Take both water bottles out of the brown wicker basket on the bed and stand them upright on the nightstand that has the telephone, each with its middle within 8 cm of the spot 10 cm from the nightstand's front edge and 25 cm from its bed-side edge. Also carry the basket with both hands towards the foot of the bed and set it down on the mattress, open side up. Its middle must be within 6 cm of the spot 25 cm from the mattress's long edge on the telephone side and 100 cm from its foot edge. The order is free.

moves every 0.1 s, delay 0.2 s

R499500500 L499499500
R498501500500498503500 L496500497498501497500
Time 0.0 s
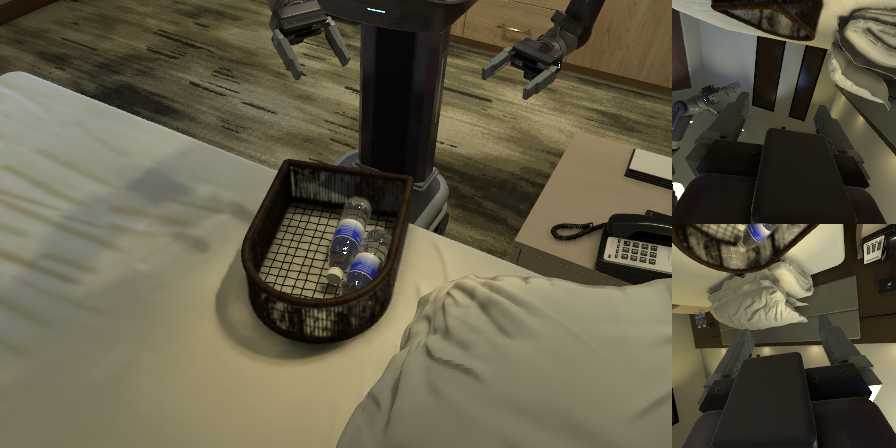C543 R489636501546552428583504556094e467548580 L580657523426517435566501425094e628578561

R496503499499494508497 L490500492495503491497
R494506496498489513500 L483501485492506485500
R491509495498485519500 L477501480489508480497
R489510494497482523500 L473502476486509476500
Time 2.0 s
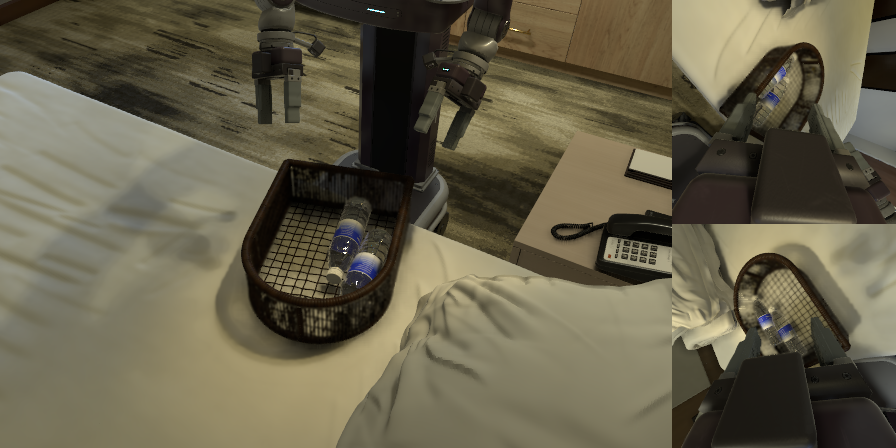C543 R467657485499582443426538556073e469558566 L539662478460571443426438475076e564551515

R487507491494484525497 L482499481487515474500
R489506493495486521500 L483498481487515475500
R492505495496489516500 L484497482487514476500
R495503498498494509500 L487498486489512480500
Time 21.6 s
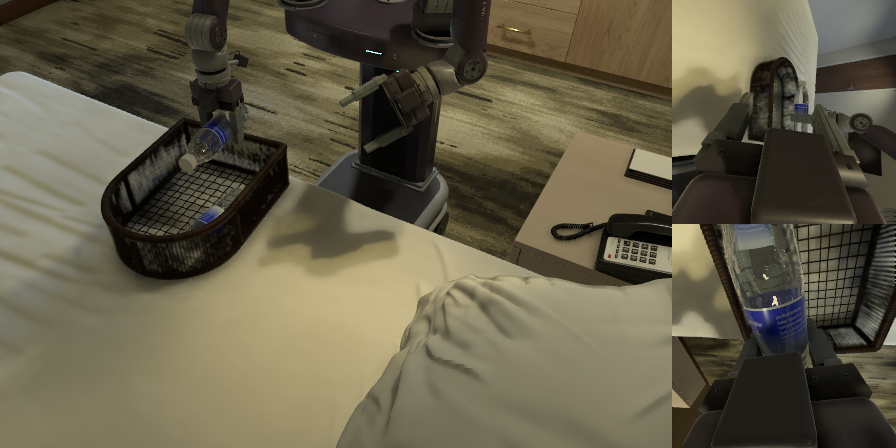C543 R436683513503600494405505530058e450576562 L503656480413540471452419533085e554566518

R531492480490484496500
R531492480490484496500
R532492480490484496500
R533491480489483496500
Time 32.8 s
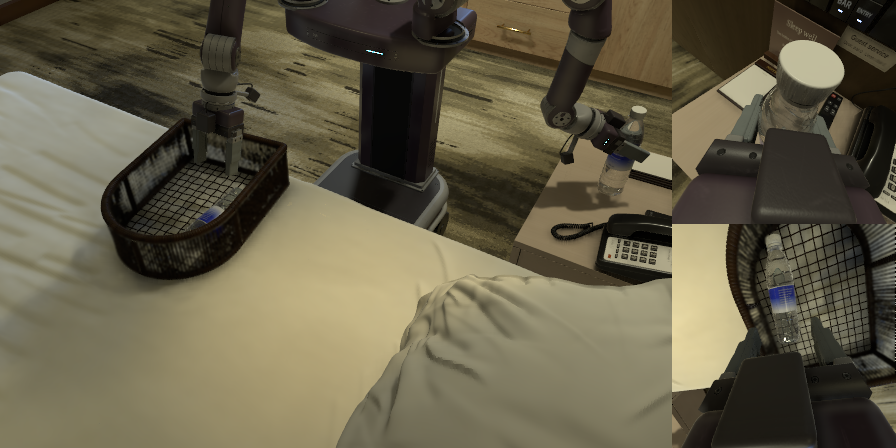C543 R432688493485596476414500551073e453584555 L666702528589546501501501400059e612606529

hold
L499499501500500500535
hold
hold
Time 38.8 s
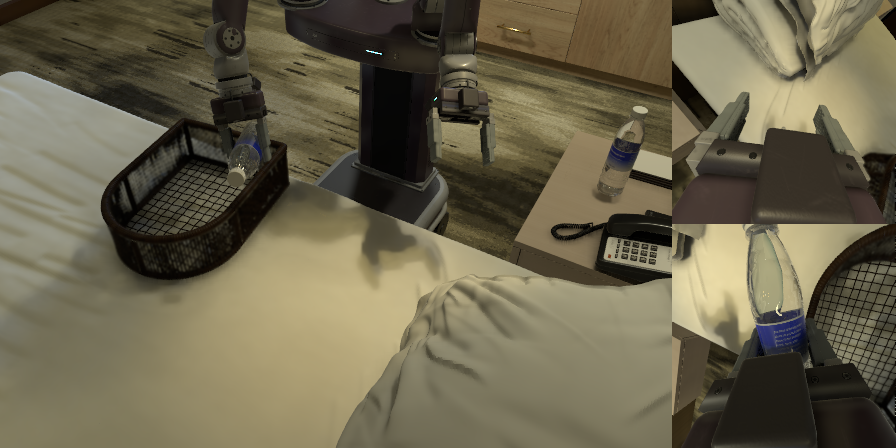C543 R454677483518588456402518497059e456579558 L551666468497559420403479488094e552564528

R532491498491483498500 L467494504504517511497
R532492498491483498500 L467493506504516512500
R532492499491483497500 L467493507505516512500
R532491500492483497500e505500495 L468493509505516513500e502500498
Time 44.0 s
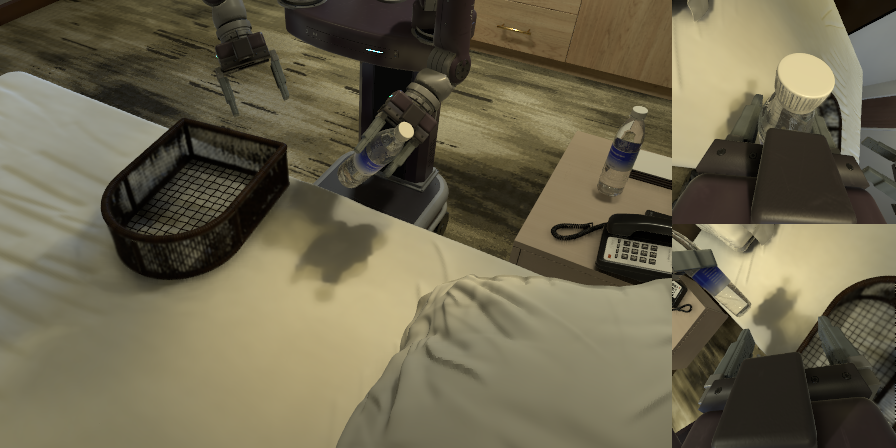C543 R457656501532573440407514466093e455561577 L513667467441556442421444526058e549568521

L541502494496486489500
R500499501 L541502496496485490500
L541502498496485490500
R499499502500501500500 L540501499497484490500
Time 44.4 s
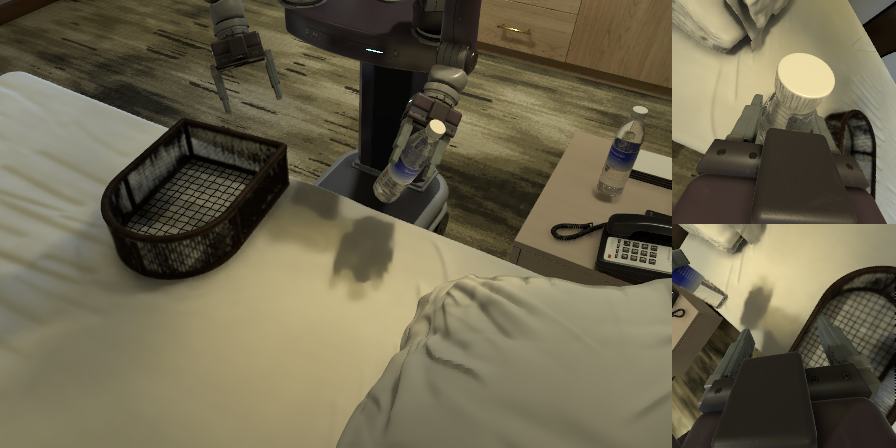C543 R454657502528575440405513471093e455560579 L531669465464560428409461514059e552567524

L540502500498484491500
L540502501497483491500
L540502503497483492500
L539502504498483493500
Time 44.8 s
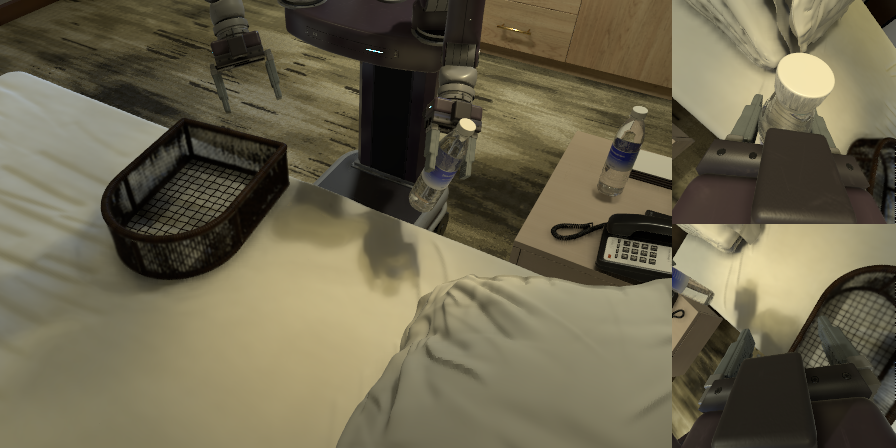C543 R454657503528575440405513472093e455560579 L548671464490560420403475494059e553568525

R500499501 L539502506498483493500
L539502507498482493500
L538502508499482494500
L537502509499482494500
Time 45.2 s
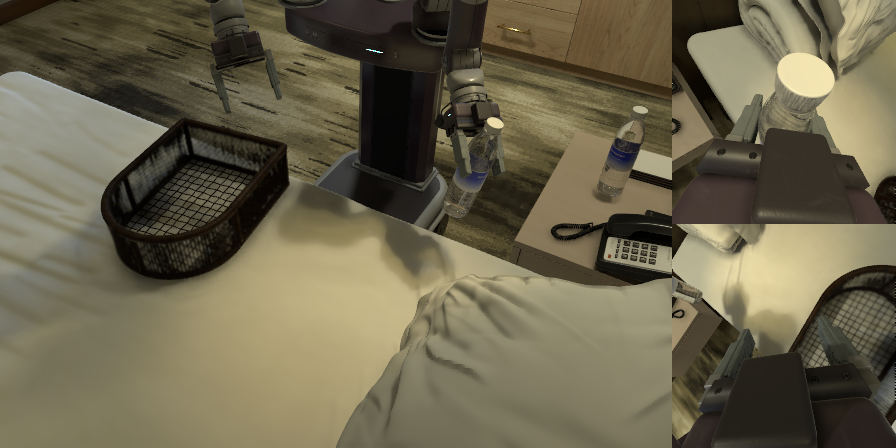C543 R454657503528575440405513472093e455560579 L565672466516557419405486471059e555570523

L538502511498482494500
L538503513498481495500
L538503515499481496500
L538503519499482496500
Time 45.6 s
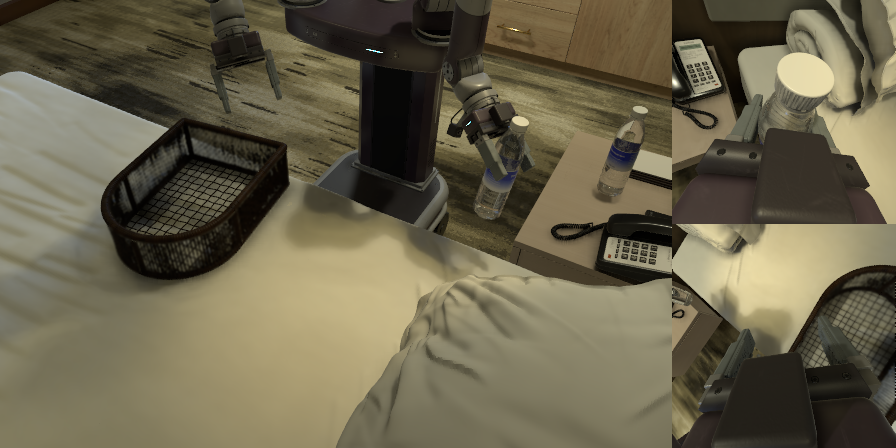C543 R454657502528575440405513472093e455560579 L581674470541553426415493448059e556574520

L539503521499482495500
L539504524499481496500
L539505527499481497500
L539505531500482497500
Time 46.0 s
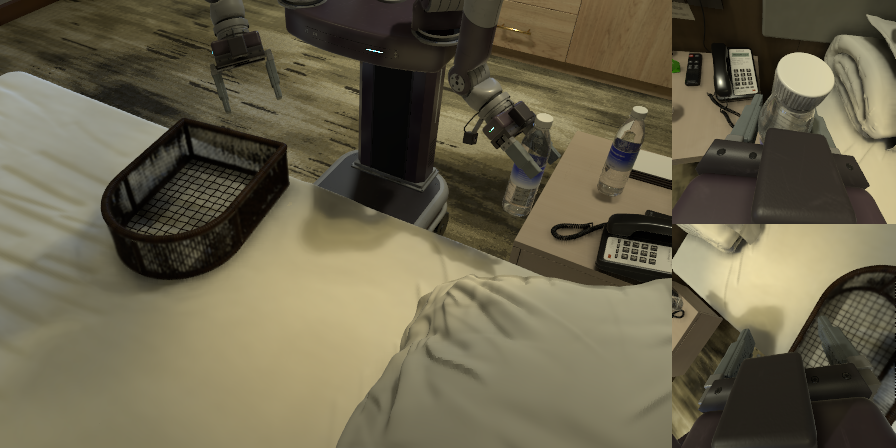C543 R454657503528575440405513472093e455560579 L597677478563548439431498428059e560579517

L540505535500481498500
L540506539500481499500e523510497
L539506542499481499500e527510500
L538507544500482499500e529510504
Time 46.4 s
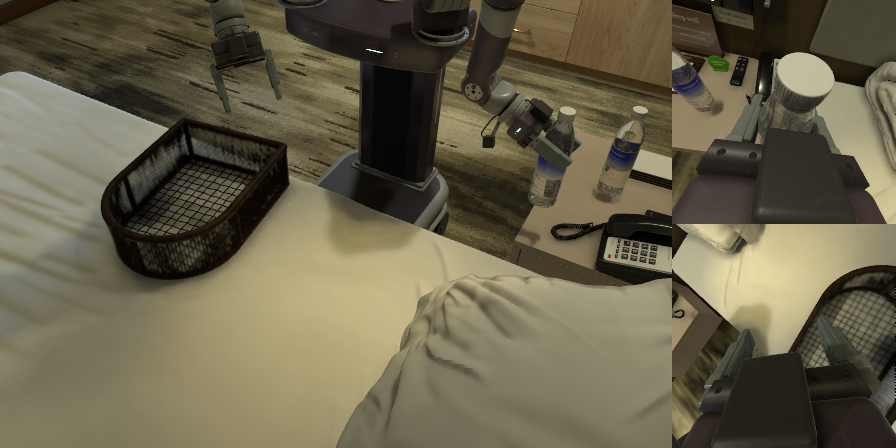C543 R454657503528575440405513472093e455560579 L614680492578546458453500412059e567584515

L538507545500482500500e532509507
L538506545500482500500
L536507544500483500500
L533510541500484500500
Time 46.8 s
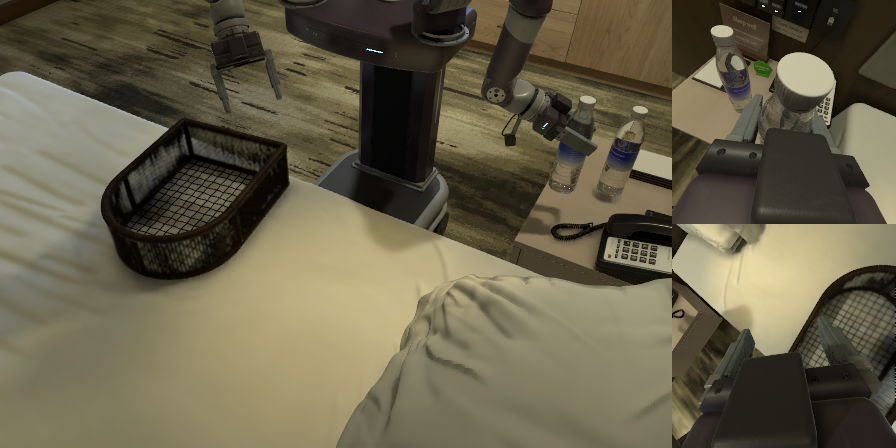C543 R454657503528575440405513472093e455560579 L630684510587545480477500403058e580588517

L528514535499486500500
L518519524499490500500
L508523512
L502520504
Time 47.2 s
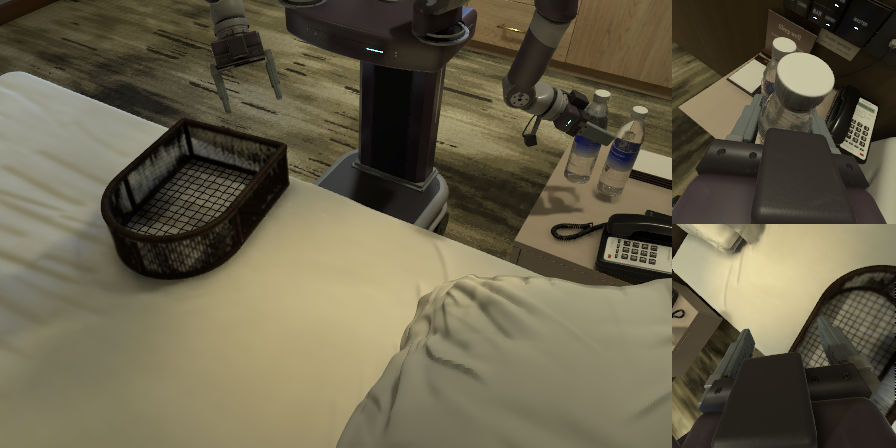C543 R454657503528575440405513472093e455560579 L643690526589545498498500400058e594594522

L499514501
L498507501500500501500
hold
hold
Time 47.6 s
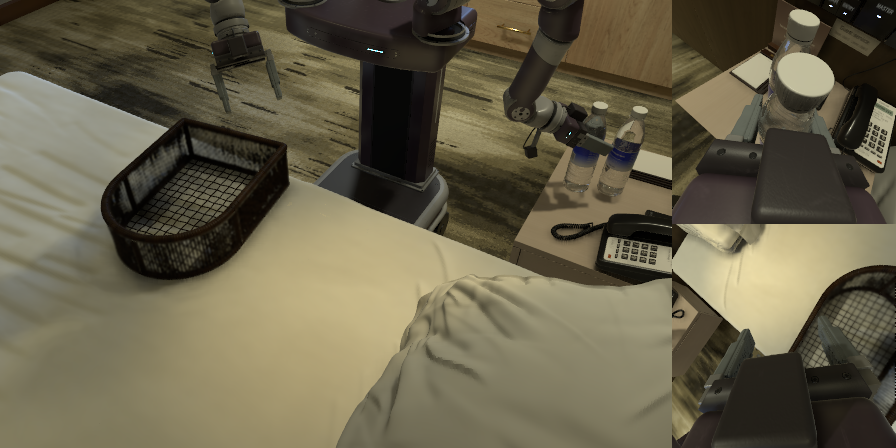C543 R454657502528575440405513472093e455560579 L645698528589545500501500400058e598603521

hold
hold
hold
L500497500
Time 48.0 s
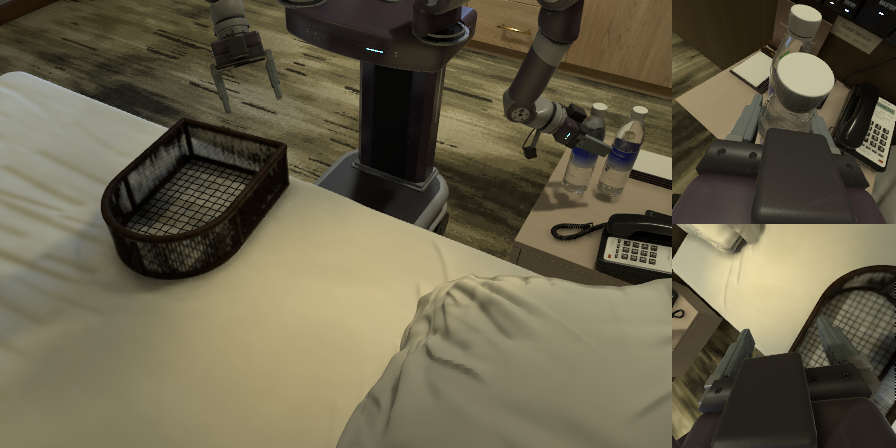C543 R454657503528575440405513472093e455560579 L644698528589545501501500400058e598603521

hold
hold
L499498501
hold
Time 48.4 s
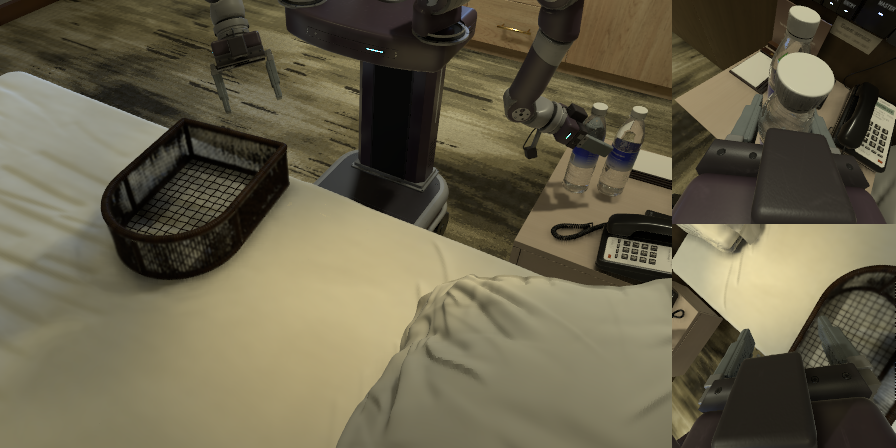C543 R454657503528575440405513472093e455560579 L645698528589545501501500400058e598603521

hold
L499500501
L499503501
L499504501
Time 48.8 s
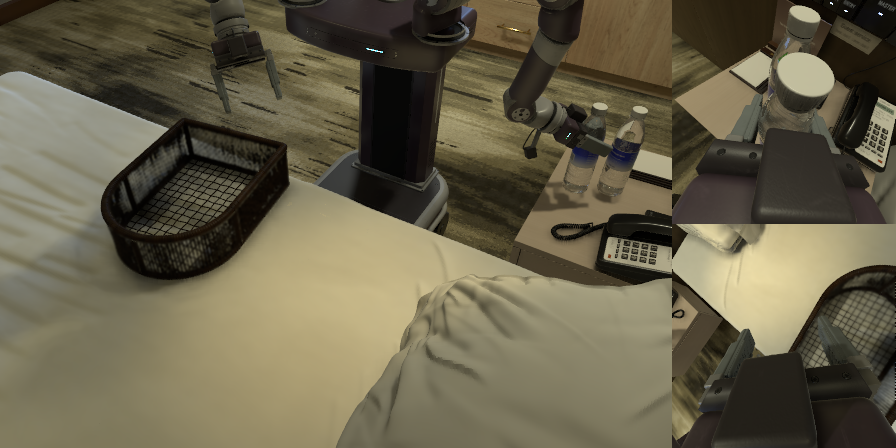C543 R454657503528575440405513472093e455560579 L645698528589545501501500400058e598603521

L499504501
L499504501
L499505501
L500499501500500500500
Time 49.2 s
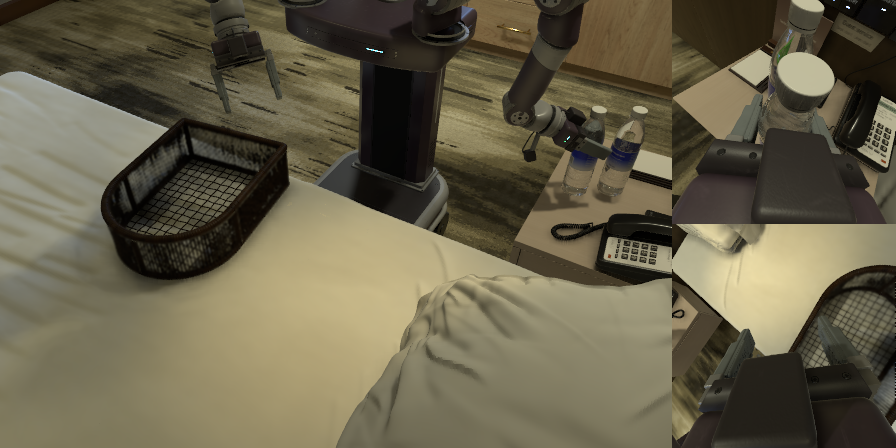C543 R454657503528575440405513472093e455560579 L645700528589545501501500400058e598605521

hold
hold
hold
hold
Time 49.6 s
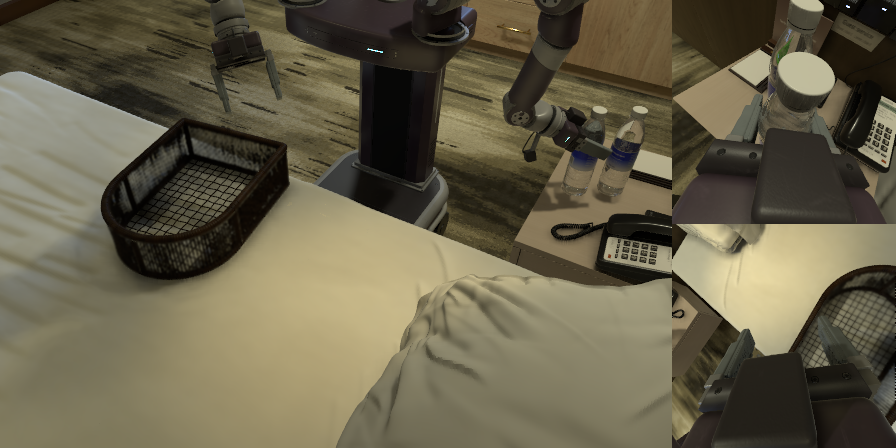C543 R454657502528575440405513472093e455560579 L645700528589545501501501400058e598605521

hold
L499499501500500500535
hold
hold
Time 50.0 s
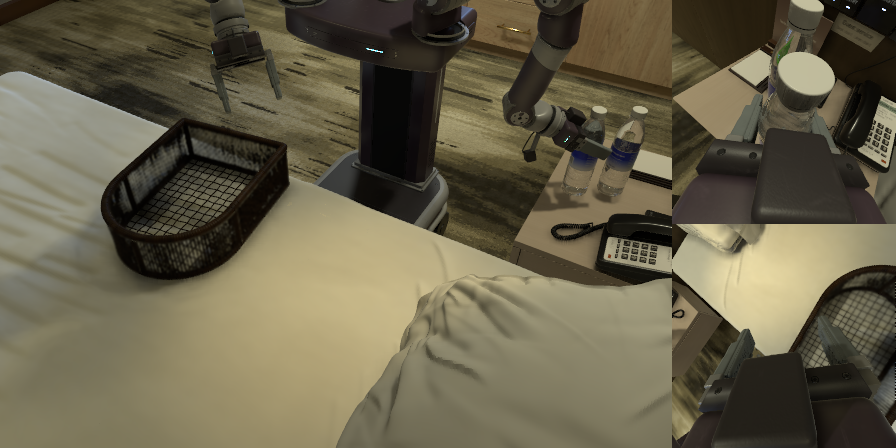C543 R454657503528575440405513472093e455560579 L645700528589545501501500400058e598605521

hold
L500499501
hold
hold
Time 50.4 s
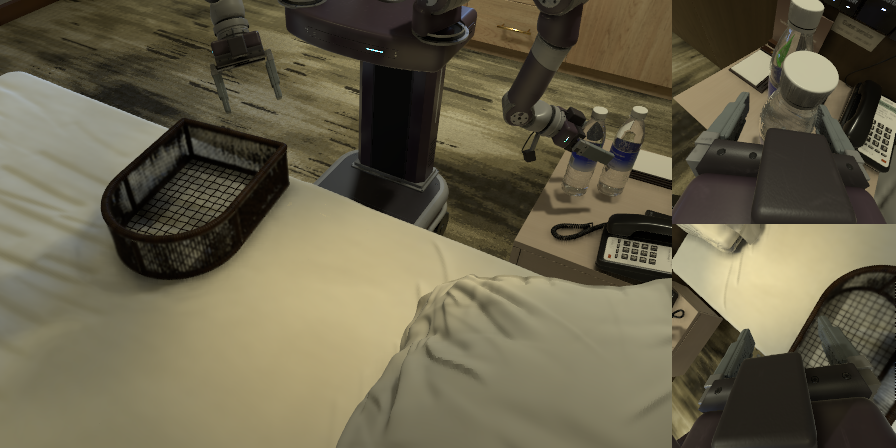C543 R454657503528575440405513472093e455560579 L644700528589545501501500400093e598605521

hold
hold
L500500501
hold
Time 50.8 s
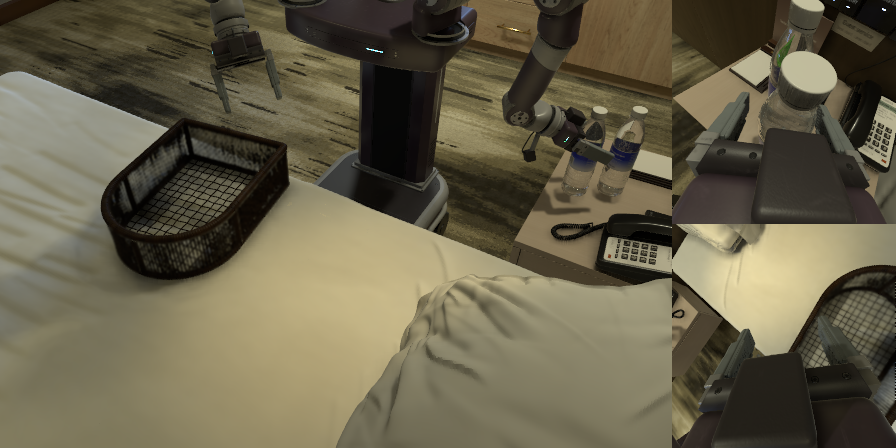C543 R454657503528575440405513472093e455560579 L644700528589545501501500400093e598605521

hold
hold
L492495501
L483490501
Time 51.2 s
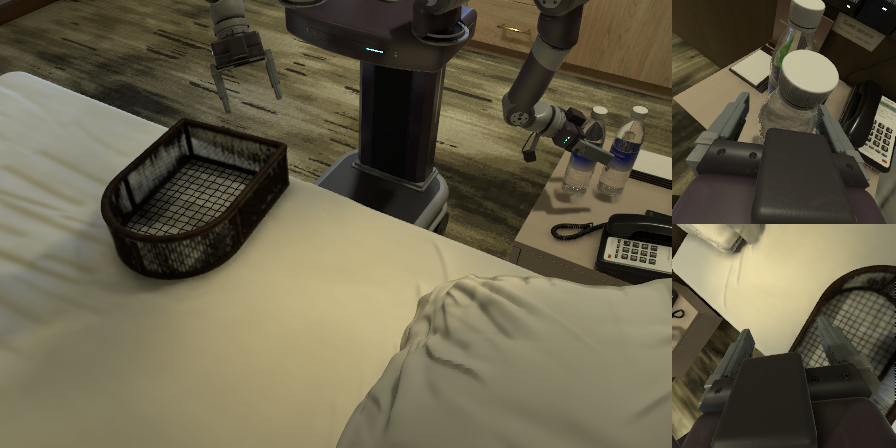C543 R454657503528575440405513472093e455560579 L644701528589545501501500400093e598606521

L473486501
L467483501
L463479500500500501500
L463474497500502502500
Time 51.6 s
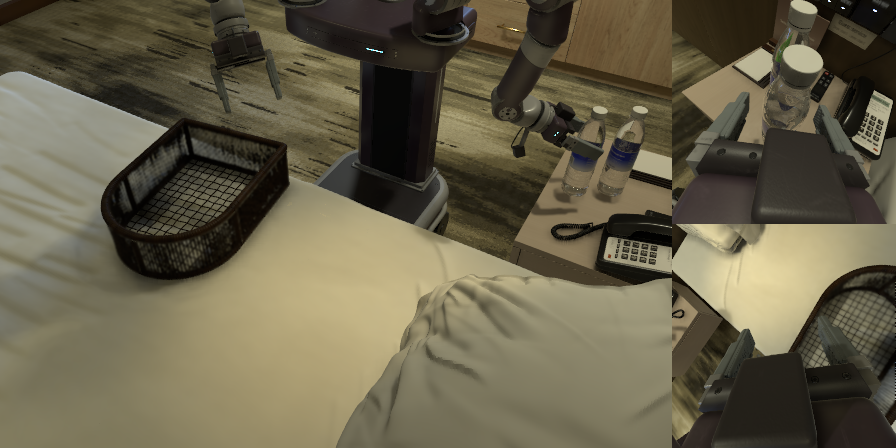C543 R454657503528575440405513472093e455560579 L636696528589545501500500400093e592603518

L467468489500506505500
L473462481501510508500
L478460478501511509500
L482462478501511509500
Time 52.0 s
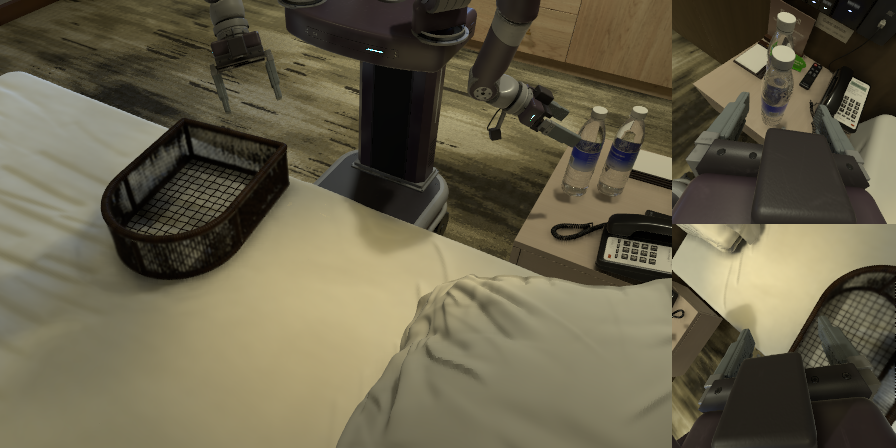C543 R454657502528575440405513472093e455560579 L621684524587550495494500400093e576590515

L485468481501510508500
L489476486501508506500
L495486492
hold
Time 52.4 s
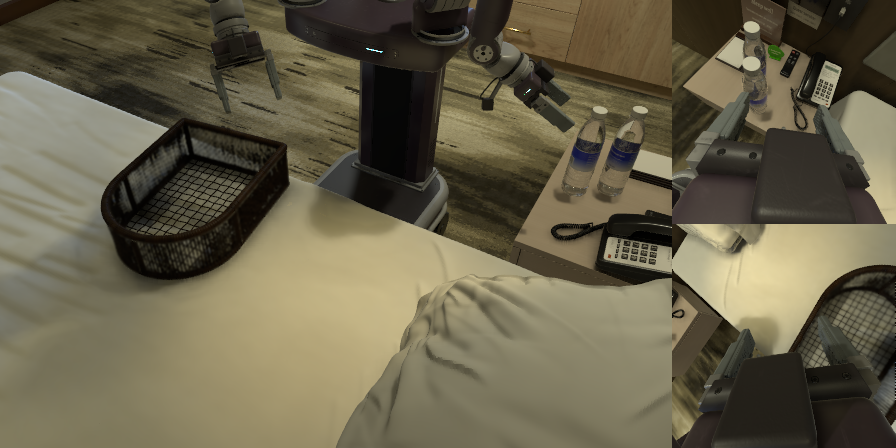C543 R454657503528575440405513472093e455560579 L614670515578560483479500402093e567568527

L500499500
hold
hold
hold
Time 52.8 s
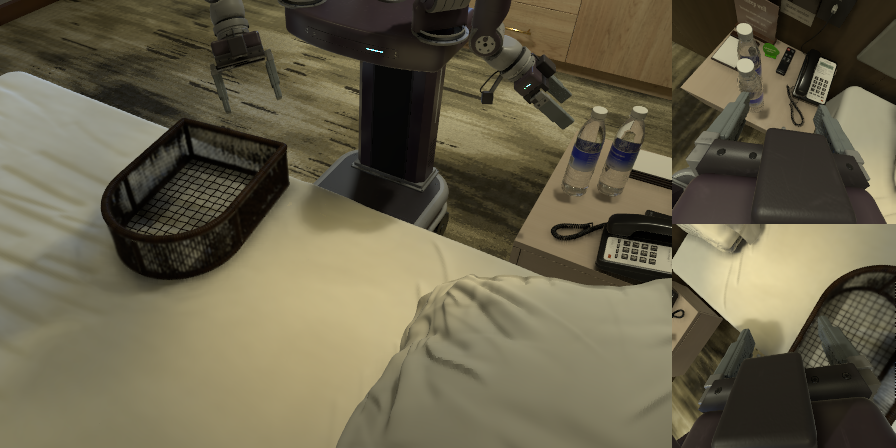C543 R454657503528575440405513472093e455560579 L613668513577561482477500403093e566563531

hold
hold
hold
hold
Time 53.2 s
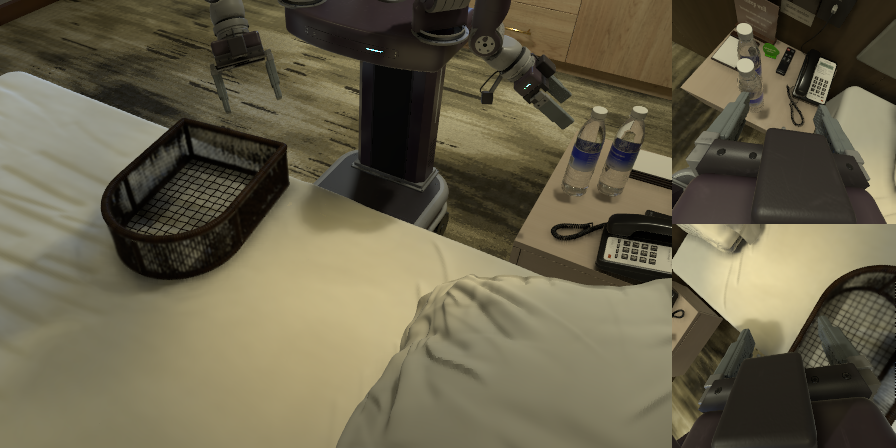C543 R454657503528575440405513472093e455560579 L613668513577561482477500403093e566564531

hold
hold
hold
hold
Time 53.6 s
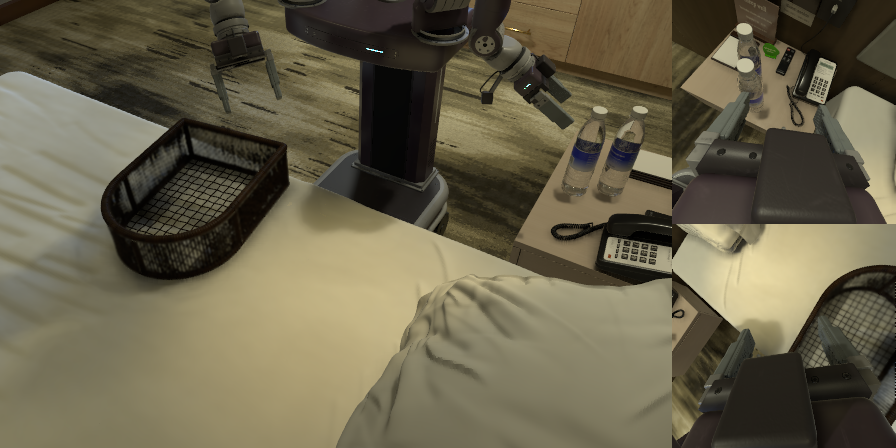C543 R454657503528575440405513472093e455560579 L613668513577561482477500403093e566564531

done
